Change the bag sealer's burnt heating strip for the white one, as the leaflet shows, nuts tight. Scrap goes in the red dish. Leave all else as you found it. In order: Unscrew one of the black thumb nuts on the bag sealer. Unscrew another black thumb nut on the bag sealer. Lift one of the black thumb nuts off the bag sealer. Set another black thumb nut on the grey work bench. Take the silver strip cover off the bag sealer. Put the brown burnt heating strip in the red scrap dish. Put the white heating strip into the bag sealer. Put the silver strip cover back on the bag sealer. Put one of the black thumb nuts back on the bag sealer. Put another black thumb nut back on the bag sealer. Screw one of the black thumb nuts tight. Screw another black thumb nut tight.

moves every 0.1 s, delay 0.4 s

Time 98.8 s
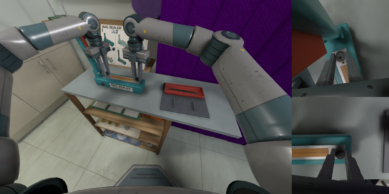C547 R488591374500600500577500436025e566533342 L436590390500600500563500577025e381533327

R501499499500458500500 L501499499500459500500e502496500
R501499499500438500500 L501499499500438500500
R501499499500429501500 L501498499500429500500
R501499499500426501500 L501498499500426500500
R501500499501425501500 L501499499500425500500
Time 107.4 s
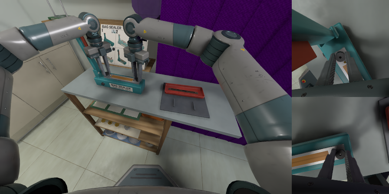C547 R488590374500600500563500422025e566533342 L436590390500600500578500563025e380533327

R500499499500438500500 L501498499500438500500
R500499499500429500500 L501498499500429500500
R501499499500426500500 L501498499500426500500
R501500499500425500500 L501499499500425500500e503494501
R502499499500425501500 L501499499500425500500
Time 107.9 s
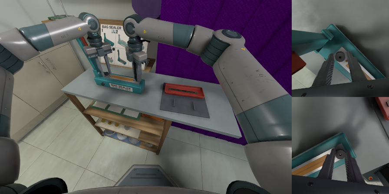C547 R488591374500600500572500431025e566533342 L436591390500600500569500573034e380533327

R501499499500428501500 L501499499500429501500
R501499499501448501500 L500499499500448501500
R501500499501474500466 L501498499501474500466
R501499499500511500500 L501499499501511500500
R501499499500541500500 L501499499500542500500
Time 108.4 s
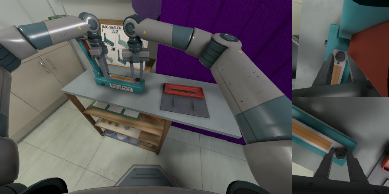C547 R488591374500600499597501526034e566536342 L436591390500600499474501596034e381531326

R501499499500562500500 L501499499500562500500
R501499499500571500500 L501499499500571500500e502505502
R501499499499574500500 L501499499500574500500
R501499499499575500500 L501499499500575499500
R501499499499575500500 L501499499500575499500
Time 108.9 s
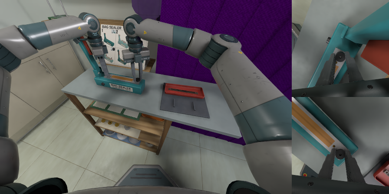C547 R488591374499600500599501514026e566536342 L436591390500600500486500599025e381531327

R501499499499571500500 L501499499500571499500
R500499499500552500500 L501498499500552500500
R500499499500530500500 L501498499500530500500
hold
hold
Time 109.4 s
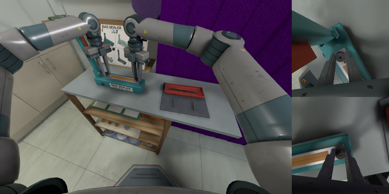C547 R488591374499600500563500422026e567533342 L436590390500600499578500563025e381533327

hold
hold
hold
R501499499500500500500
hold
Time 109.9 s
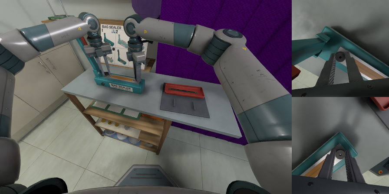C547 R488591374499600500540501409026e567533342 L436590390500600500591500541025e380534327

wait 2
R501499499500478500510 L501498499500479500510
R500499499500457500508 L501499499500458500509
R500499499500439500500 L501499499500439500500
R500499499500431500500 L501499499501431500500
R501499499500427500500 L501499499501427500500e502496501
R501499499501425500500 L501499499500426500500
R501499499501425500500 L501499499500425500500
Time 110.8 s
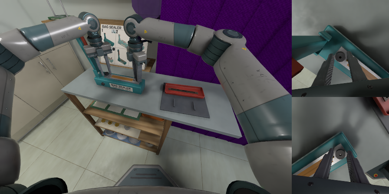C547 R488591374499600500563500422034e566534342 L436590390500600499577501563034e381534327

R501499499501426500500 L501498499500426500500
R501499499501444500500 L501498499500443500500
R501499499500468500466 L501499499500468500466
R501499499500504500500 L501499499500504500500e502500501
R501500499500536500500 L501499499500536500500e503500502
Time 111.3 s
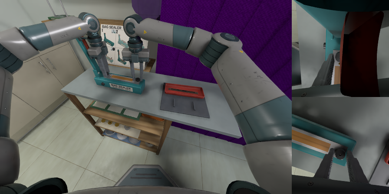C547 R488591374500600500599500513034e566536342 L436591390500600500487500599034e381532327

R501499499500559500500 L501499499500559500500
R501499499500570500500 L501499499500570500500
R501499499500574500500 L501499499500574500500
R501499499499575500500 L501499499500575500500
R501499499499575500500 L501499499500575500500
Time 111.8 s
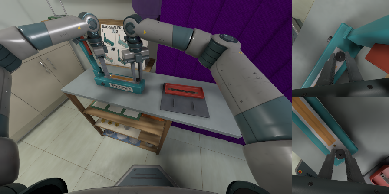C547 R488591374500600500596500527026e566536342 L436590390500600499473501596025e381532327

R501499499499574500500 L501499499500574499500e501504501
R500499499500556500500 L501499499500556499500
R500499499500532500510 L501499499500532499510
R500499499500496500508 L501499499501496500509
R500499499500464500500 L501499499501464500500
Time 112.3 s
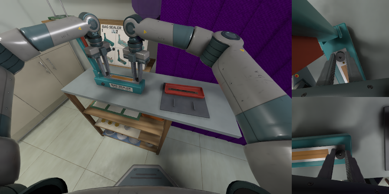C547 R488591374500600500573500432026e566533342 L436590390500600499568501573025e381534327

R501499499500441500500 L501499499500441500500
R501499499500430500500 L501498499500430500500
R502500499501426500500 L501498499500427500500
R501500499501425500500 L501499499500425500500e502496501
R501499499501425501500 L501499499500425500500
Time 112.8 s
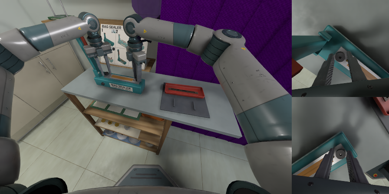C547 R488590374500600500563500422034e566533342 L436590390500600500578500563034e381533327

R501498499500427501500 L501499499500426500500
R501499499500444500500 L501499499500444500500
R501500499500468500466 L501499499500468501466
R501500499500504500500 L500499499500504501500
R501499499500536500500 L500499499500536500500e503500502
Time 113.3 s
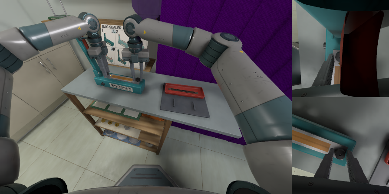C547 R488591374500600500599500513034e566536342 L436591390500600500487501599034e381532327

R501499499500559500500 L500499499500559500500
R501499499500570500500 L500499499500570500500
R501499499500574500500 L500499499500574500500
R501499499500575500500 L500499499500575500500
R501499499499575500500 L501499499500575500500
